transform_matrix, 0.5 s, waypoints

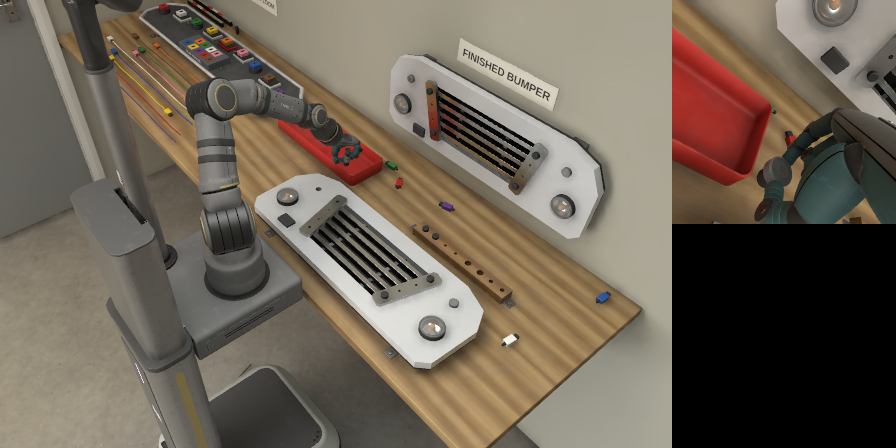R 513 161 101, 0 0 -100, 97 -25 0, 10, tips 15 24 90, 15 54 91, 5 38 52. Base. Camera -324 -861 1162, 44 56 -70, 79 -62 0
matrix: 0.250 0.968 -0.003 0.513 0.968 -0.250 0.002 0.161 0.002 -0.004 -1.000 0.101; gripper: 0.010; thumb: 0.015 0.024 0.090; index: 0.015 0.054 0.091; middle: 0.005 0.038 0.052
base: 0.000 0.000 0.000

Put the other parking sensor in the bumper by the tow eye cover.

matrix: 0.241 0.970 -0.001 0.515 0.970 -0.241 0.006 0.160 0.006 -0.003 -1.000 0.100; gripper: 0.000; thumb: 0.015 0.028 0.088; index: 0.016 0.048 0.089; middle: 0.005 0.038 0.053
base: -0.036 0.001 0.000
